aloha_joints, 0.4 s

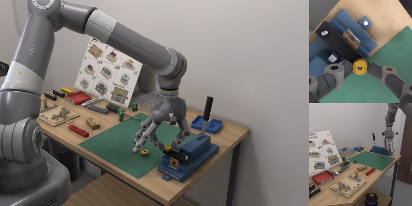R joints -43 43 -83 118 27 77 139, 479 -157 89, 0 0 -100, -72 69 0, 22, tips 0 -24 175, 30 108 170, 0 21 177, -30 104 172. Torso joints 662. Camera -176 -710 637, 66 62 -42, 68 -73 0
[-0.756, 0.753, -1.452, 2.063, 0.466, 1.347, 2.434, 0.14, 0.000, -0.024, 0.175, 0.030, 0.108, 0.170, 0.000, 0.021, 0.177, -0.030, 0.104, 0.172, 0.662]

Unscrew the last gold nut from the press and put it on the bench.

[-0.670, 0.528, -1.248, 2.061, 0.292, 1.164, 1.776, 0.04, 0.000, -0.017, 0.173, 0.030, 0.106, 0.171, 0.000, 0.010, 0.174, -0.030, 0.095, 0.176, 0.662]
